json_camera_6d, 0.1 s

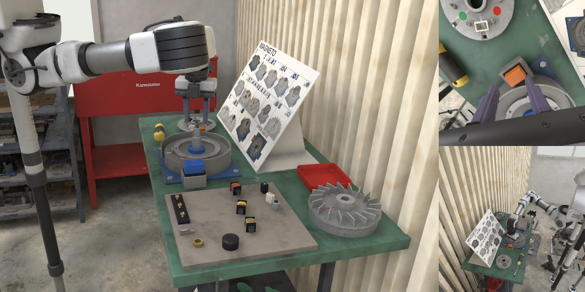R -67 -80 1203, -2 91 42, 99 9 -13, 43. Base. Camera 519, 2 -90 -43
{"arm": {"position": [-0.067, -0.080, 1.203], "rotation": [0.153, -0.415, 0.897, 0.988, 0.085, -0.129], "gripper": 0.043}, "base": [0.000, 0.000, 0.000]}

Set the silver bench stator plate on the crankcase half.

{"arm": {"position": [-0.070, -0.096, 1.252], "rotation": [0.192, -0.418, 0.888, 0.981, 0.097, -0.167], "gripper": 0.043}, "base": [0.000, 0.000, 0.000]}
